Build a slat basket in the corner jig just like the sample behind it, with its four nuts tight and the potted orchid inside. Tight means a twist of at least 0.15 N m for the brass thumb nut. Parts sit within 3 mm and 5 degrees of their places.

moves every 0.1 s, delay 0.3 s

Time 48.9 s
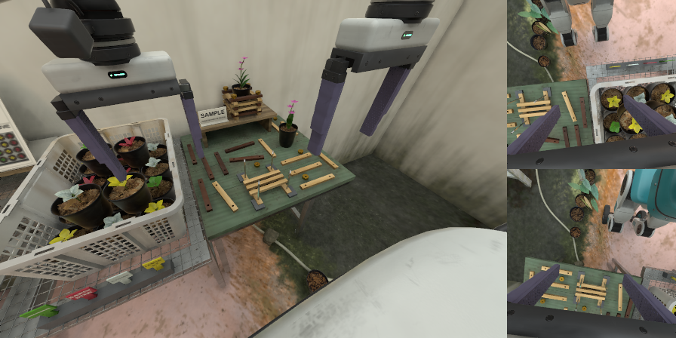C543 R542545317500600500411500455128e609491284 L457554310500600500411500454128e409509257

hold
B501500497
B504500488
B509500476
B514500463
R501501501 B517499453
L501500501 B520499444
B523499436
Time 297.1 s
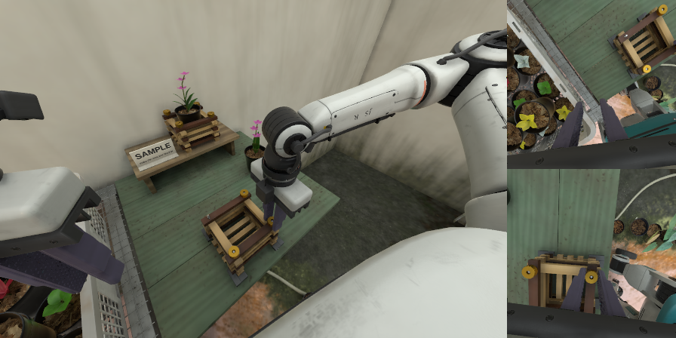C543 R512601306500600501557500418024e584516320 L447567266500600500597500522034e383510229

R500500499499500500511
hold
R500500499500500500500
hold
hold
R500500501
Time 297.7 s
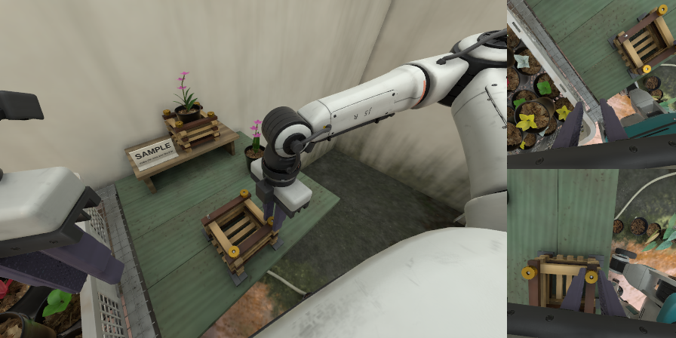C543 R512601306500600500557500418036e584516320 L447567266500600500597500522034e383510229

hold
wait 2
R500500500500484500497
R500500500500469500500
R500500500500466500507
R500500500500469500490e500501500
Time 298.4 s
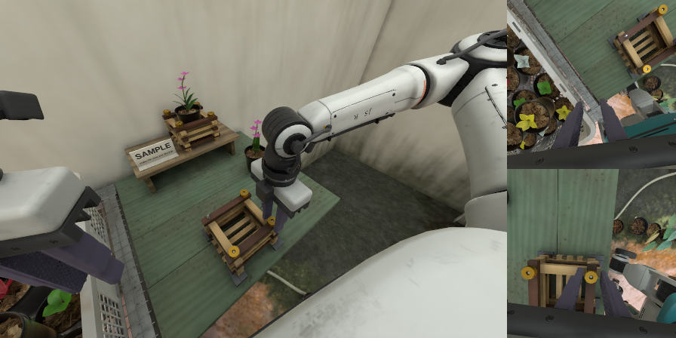C543 R512601306500600500560500420035e584516320 L447567266500600500597500522034e383510229

R500500500500480500468
R500500500500492500500
hold
hold
hold
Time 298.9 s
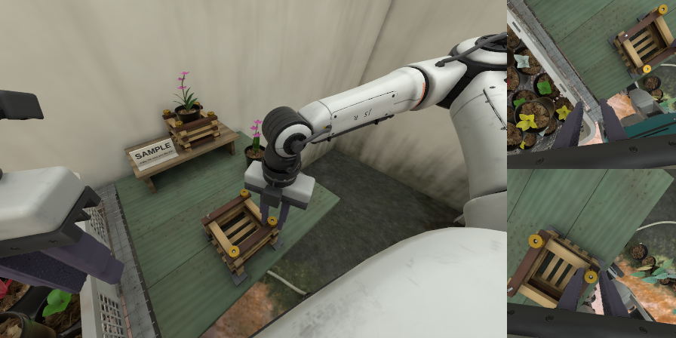C543 R512601306500600500591500459026e584517320 L447566266500600500597500522034e383510229

hold
R500500500500504500500
R500500500500508500500
R500500500500510500500
R501500500500510500500
R501500500500509500500
R500500500500499500500
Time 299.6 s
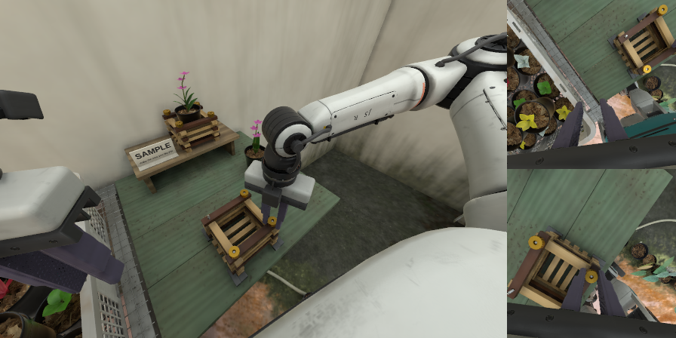C543 R512601306500600500589500454024e584517320 L447566266500600500597500522034e383510229

hold
R500500500500497500500
hold
hold
R500500500500499500515
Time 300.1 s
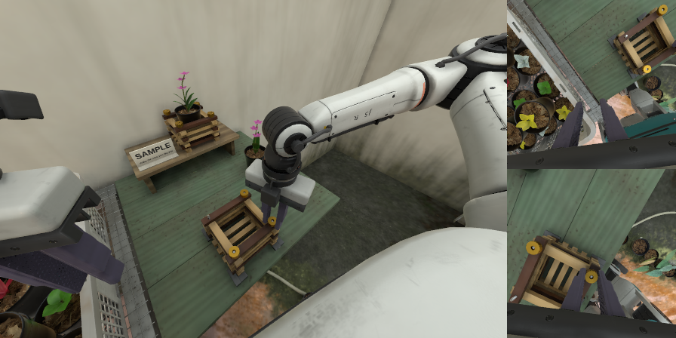C543 R512601306500600500585500448024e584518320 L447566266500600500597500522034e383510229

R500500500500499500512
hold
hold
hold
hold
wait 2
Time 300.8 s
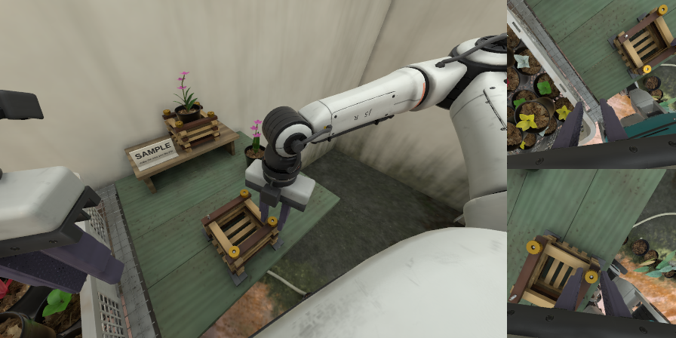C543 R512601306500600500586500449035e584518320 L447566266500600500597500522034e383510229

R500494500
R501487501
R504481507
R509478516
R514485525
R517494530
R515499525
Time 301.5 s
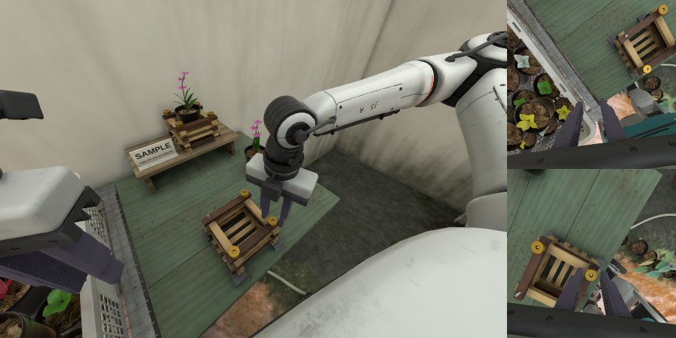C543 R513596307500600500586500449035e587516319 L447566266500600500597500522034e383510229

R509500515
R504500507
hold
hold
hold
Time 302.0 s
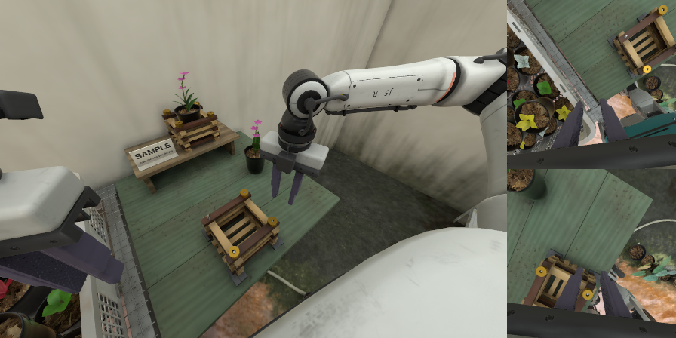C543 R520592319500600500586500449035e595519315 L447566266500600500597500522034e383510229

B500500503
B500500512
B500500525
R499500500 B500500539
L499500499 B500500550
R499500500 B500500559
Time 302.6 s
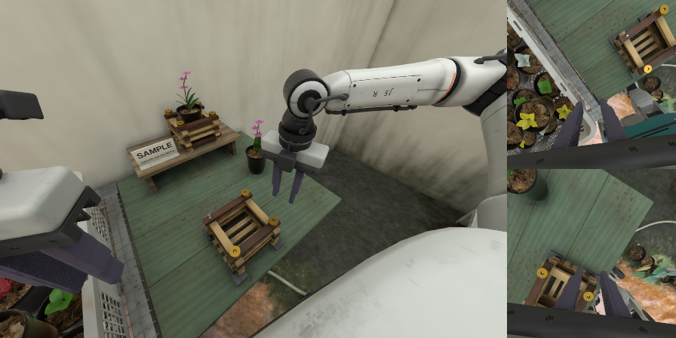C543 R521592320500600500586500449035e595519315 L447566266500600500597500522034e383510229

B500500566
B500500572
B500500574
B500500573
B500500571
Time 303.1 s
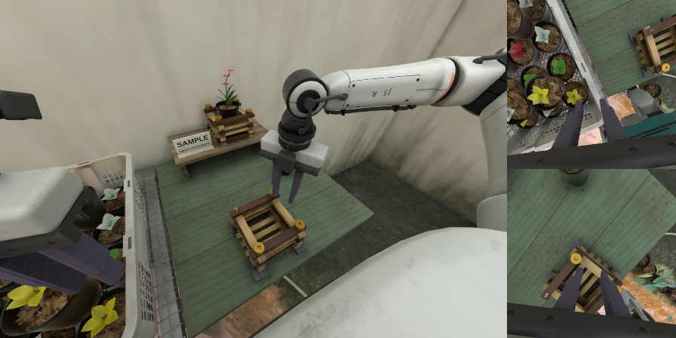C543 R520592320500600500586500449035e595519315 L447566266500600500597500522034e383510229

R500500500 L500500500 B500500566
B500500558
B500500548
B500500537
R501500500 B500500524
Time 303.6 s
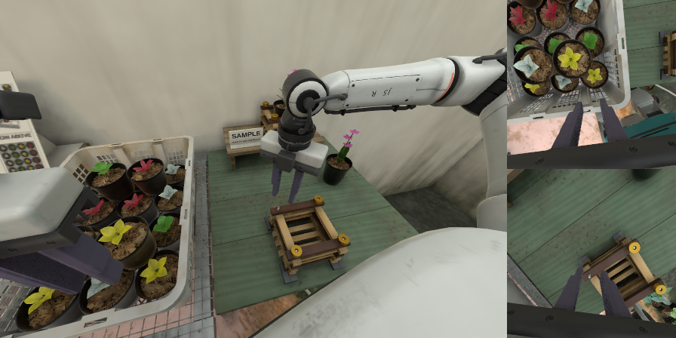C543 R520592320500600500586500449035e595519315 L447566266500600500597500522034e383510229

L501500501 B500500511
R501500500
hold
hold
R500500500
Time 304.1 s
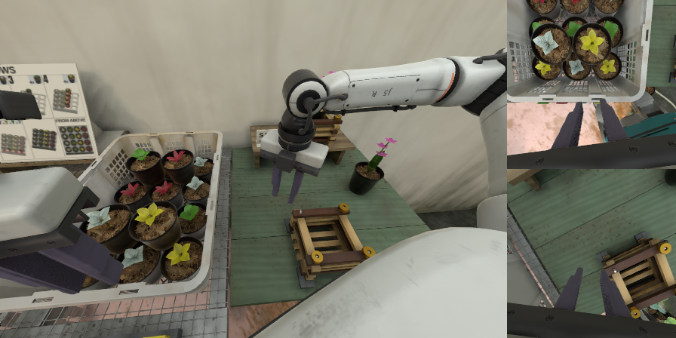C543 R521592320500600500586500449035e595519315 L447566266500600500597500522034e383510229

hold
hold
R505497506500499500500
R512492513500498500500
R521486523500497500500
R529482531500496500500
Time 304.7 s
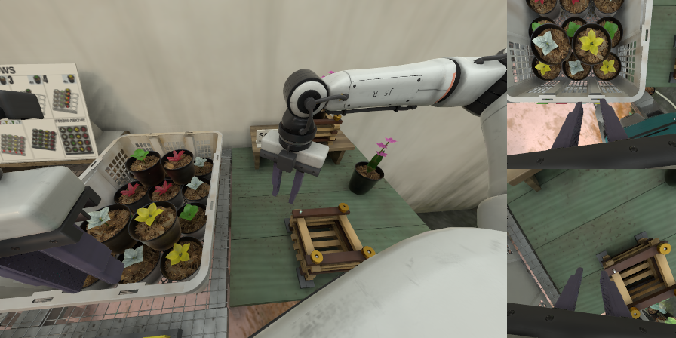C543 R521592320500600500586500450035e596519315 L447566266500600500597500522034e383510229

R533480536500495500500
R534479537500494500500
R534479537501494499500
R534479537501495499500
R535480538500495499500e503496496
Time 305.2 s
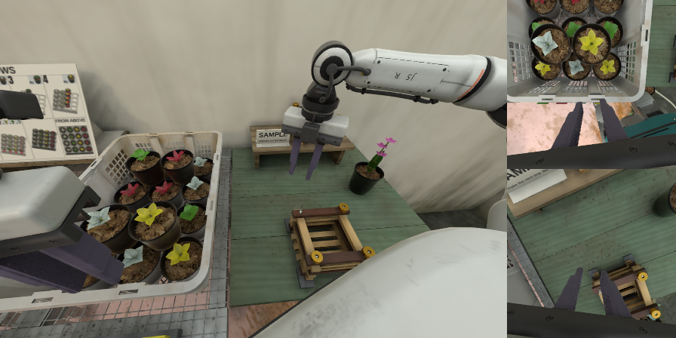C543 R535583335499600500590501456035e604522310 L447566266500600500597500522034e383510229

R536482537501494499500
R538485536501493499500
R541489535501492499500
R543494534501491499500
R545499532501490499500
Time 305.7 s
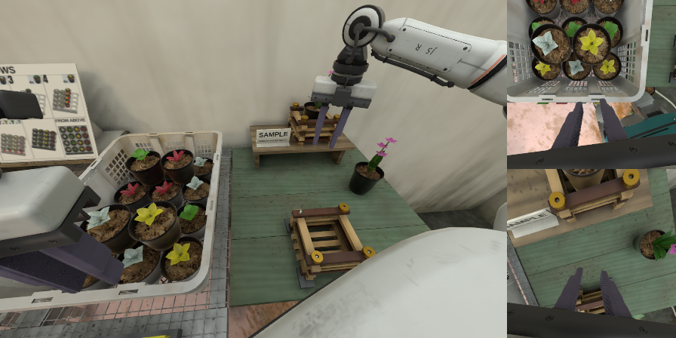C543 R554572355499600500594501467035e608522306 L447566266500600500597500522034e383510229

R546504530501490499500
R547508527501489499500e499499501
R548512524501488499500
R548515523501488499500
R547520522502488499500
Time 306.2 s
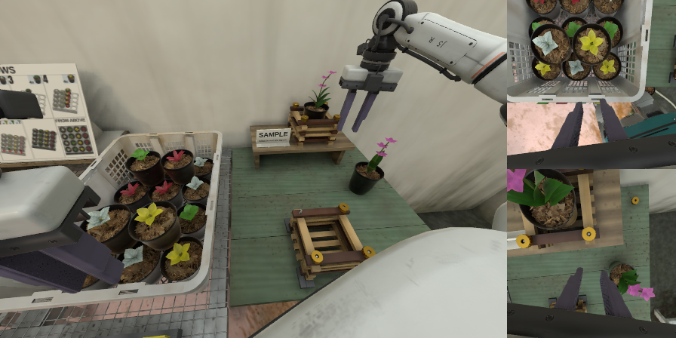C543 R578571372499600499599501484035e608523306 L447566266500600500597500522034e383510229

R544523523505488499500
R541527527508489500500
R537529531512490501500
R530530533515491501500
R523530533518493502500
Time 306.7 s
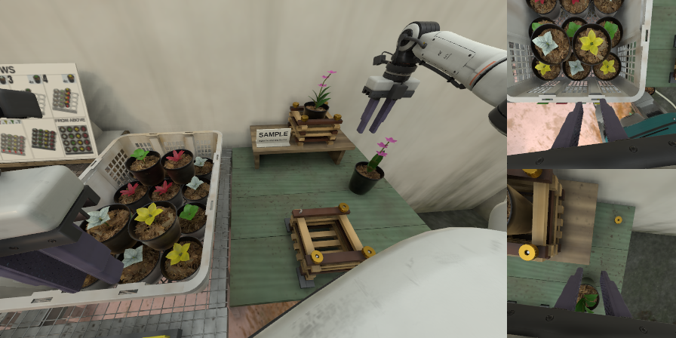C543 R604580384498600503600501507035e607525308 L447566266500600500597500522034e383510229

R516528533519495502500
R510526532520496503500
R505523530520497504500
R503522528520498504500
R499521528520498504500
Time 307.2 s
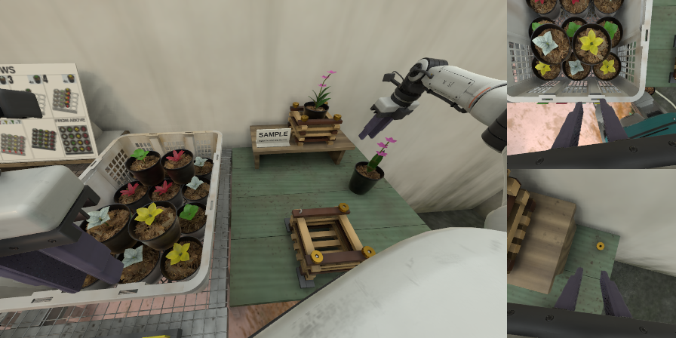C543 R617596401492595531598501521035e609532307 L447566266500600500597500522034e383510229

R497520527519499505500
R496518525519499505500
R496516522518500504500
R497512517514500503500
R498509511509500502500
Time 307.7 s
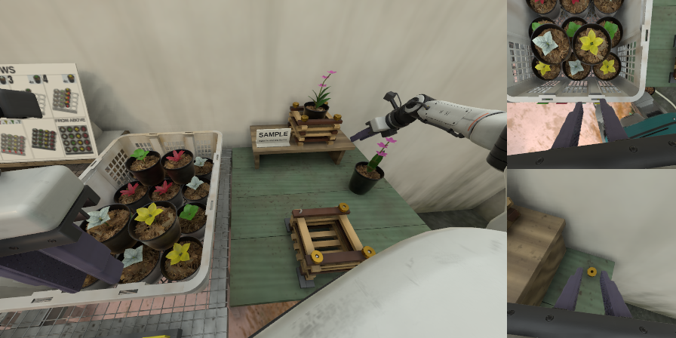C543 R618608416484578561597501525035e614539303 L447566266500600500597500522034e383510229

hold
hold
R499500500
hold
hold
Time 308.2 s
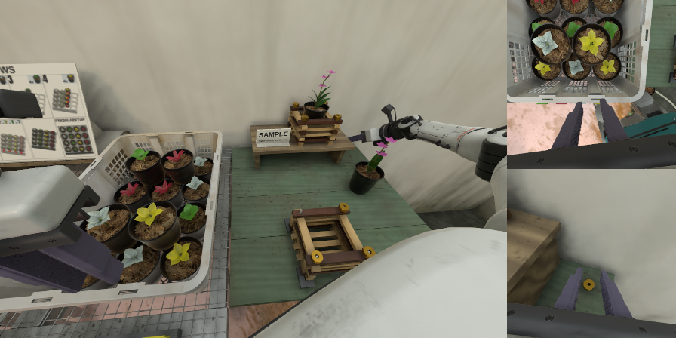C543 R617613422481565574597500525035e613545303 L447566266500600500597500522034e383510229

hold
R500505500501500501500
R500511501
R500517501
R500520501
R500518501
R499513500500501500465
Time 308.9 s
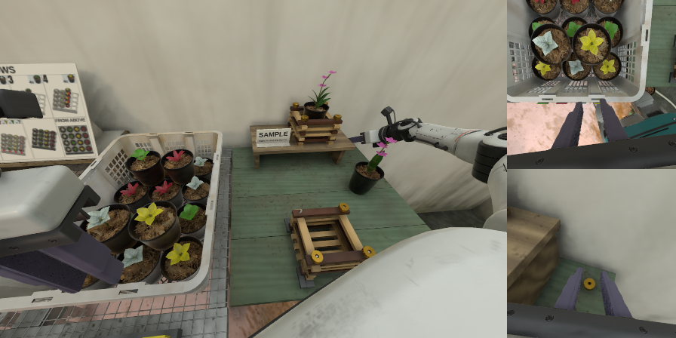C543 R617615422480564574597500525035e612547304 L447566266500600500597500522034e383510229

R500506500
hold
hold
hold
R500500499
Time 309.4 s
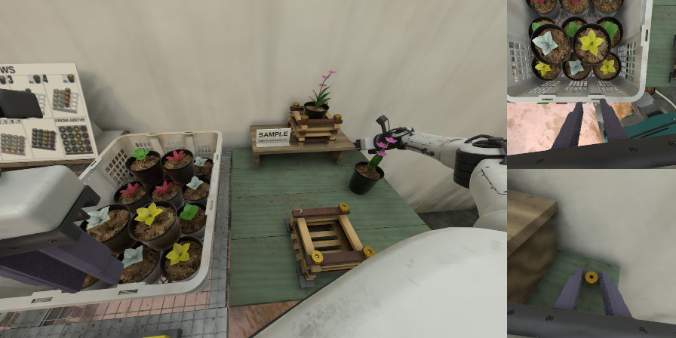C543 R617623423481564574597501525035e609551306 L447566266500600500597500522034e383510229

hold
hold
hold
R500492500
R500482499500499499500
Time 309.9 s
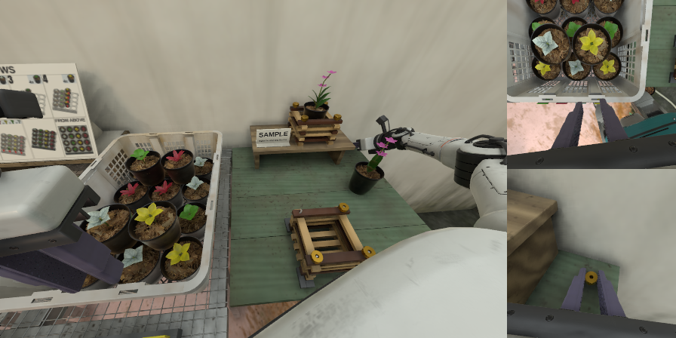C543 R617623422481564574597501524024e609551306 L447566266500600500597500522034e383510229

R498470493495495497500
R497464485489492495500
R498469477485490492500
R499477473482487489500e499480503
R499481471480486489500e492483510
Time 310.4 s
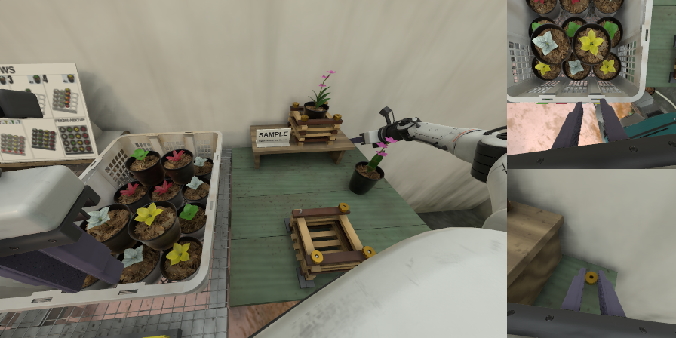C543 R616613420480568570596499529024e612546304 L447566266500600500597500522034e383510229

R498480471480486489500e486485514
R496481470481485488500e484485515
R494481470482484489500
R492481471484482489500
R488483472486479490500
